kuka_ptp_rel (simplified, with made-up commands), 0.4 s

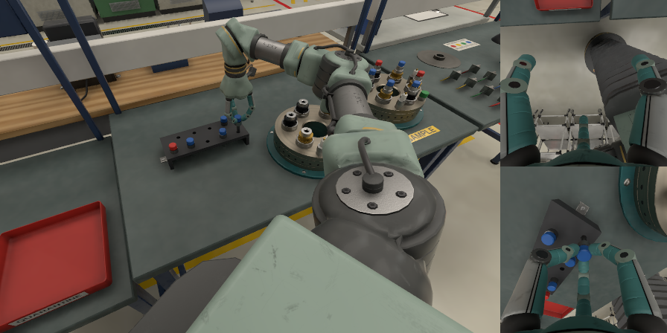R joints 71 68 -67 76 -136 114 -6, 484 -544 107, 0 0 -100, -91 42 0, 16, tips 0 -15 146, 14 9 146, -14 8 146. L joints 117 34 -78 117 -103 128 -46, 356 126 364, 0 0 -100, 0 -100 0, 142, tips 0 82 147, 71 -41 147, -71 -41 147. Torso joints 418. Base. Head -53 49. Camera 73 -65 584, 39 -53 -75, -80 -60 0

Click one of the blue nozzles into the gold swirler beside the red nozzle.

R: PTP_REL {A1 10.40, A2 4.42, A3 -3.72, A4 0.05, A5 -3.22, A6 10.30, A7 -9.65}
R: GRIP(28.0)
R: SET_thumb({thumb_x 0.0, thumb_y 5.4, thumb_z -5.3})
R: SET_index({index_x -5.5, index_y -3.7, index_z -8.0})
R: SET_middle({middle_x 5.6, middle_y -3.0, middle_z -8.5})
L: PTP_REL {A1 0.01, A2 -0.04, A3 0.04, A4 0.03, A5 0.02, A6 0.01, A7 0.08}
